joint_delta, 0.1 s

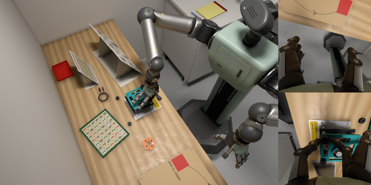R joints 114 42 -115 116 -74 9 164, 490 -212 120, 5 0 -100, 100 -4 5, 20, tips 0 -20 146, 23 101 131, 0 18 148, -23 104 128. L joints 151 47 -132 120 -78 36 -118, 439 282 277, 0 0 -100, 0 -100 0, 126, tips 0 76 145, 23 -74 147, 0 -74 147, -23 -74 147. Torso joints 698. Base. Camera 887 263 1222, -29 -43 -86, -80 60 -4

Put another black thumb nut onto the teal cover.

R501500497497505502422498t500500500i500501500r500500500 L500500500499500500500500 B500500500
